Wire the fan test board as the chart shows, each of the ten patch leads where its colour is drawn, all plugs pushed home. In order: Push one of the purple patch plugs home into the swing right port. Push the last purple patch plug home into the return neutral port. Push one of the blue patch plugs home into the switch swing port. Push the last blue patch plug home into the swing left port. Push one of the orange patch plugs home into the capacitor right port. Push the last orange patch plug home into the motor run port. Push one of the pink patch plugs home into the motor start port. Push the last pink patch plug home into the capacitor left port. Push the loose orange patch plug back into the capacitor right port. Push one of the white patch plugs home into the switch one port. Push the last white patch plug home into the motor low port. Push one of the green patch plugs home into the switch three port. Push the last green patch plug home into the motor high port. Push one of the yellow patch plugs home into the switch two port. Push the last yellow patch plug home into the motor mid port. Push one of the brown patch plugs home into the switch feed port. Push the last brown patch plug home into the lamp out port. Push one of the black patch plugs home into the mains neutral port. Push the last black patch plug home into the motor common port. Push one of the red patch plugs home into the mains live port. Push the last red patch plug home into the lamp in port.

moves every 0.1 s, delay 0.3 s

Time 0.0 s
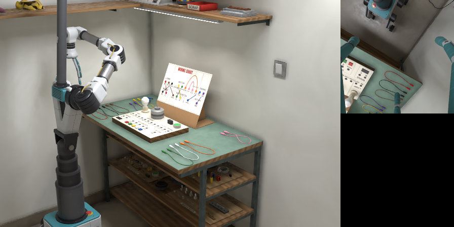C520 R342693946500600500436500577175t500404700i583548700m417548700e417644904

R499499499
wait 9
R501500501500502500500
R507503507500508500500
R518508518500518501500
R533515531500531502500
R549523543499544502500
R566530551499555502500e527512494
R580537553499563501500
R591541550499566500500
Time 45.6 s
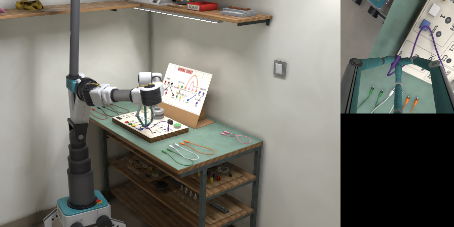C520 R459750897500600500582500558007t500487699i505506697m494507697e470675810

R502499510501533499500
R503499512502545499500e502497504
R503499514502554499500e503496506
R504499514503560499500e502494505
R503499514503563499500
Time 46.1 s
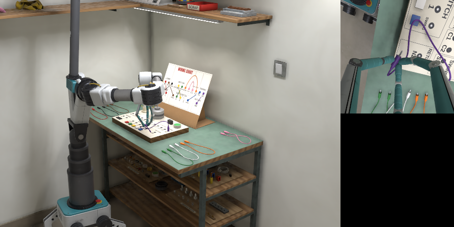C520 R459750899501600501595499532007t500487699i505506697m494507697e471675811

R504499514504565499500
R503500513505566499500
R502501512505566500500e501497503
R502503509506565500500e500498503
R500505506506565501500e499499499
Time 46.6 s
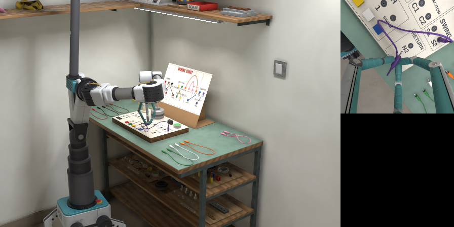C520 R462750905504600503584499446007t500487699i505507697m494507697e473672816

R498508502506565501500e499503496
R497509497507565502500e498505491
R496509493507564502500e495506487
R494508487507560502500e491506481
R492509482506554502500e490507476
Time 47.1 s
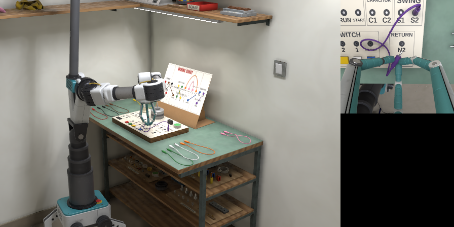C520 R463753908508600506503506400007t500487699i505506698m494507697e474671818

R490510479505543502500e487509473
R490511478504533501500
R491509480503520501500
R493507483501511500500
R495504490
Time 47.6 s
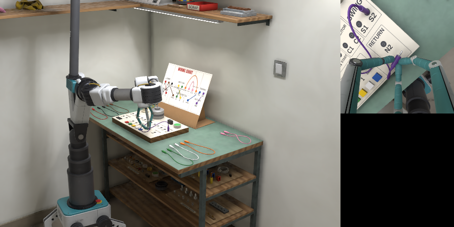C520 R461757902510599508431513429007t500487699i505506698m494507697e471673811

hold
R498500500
hold
hold
hold
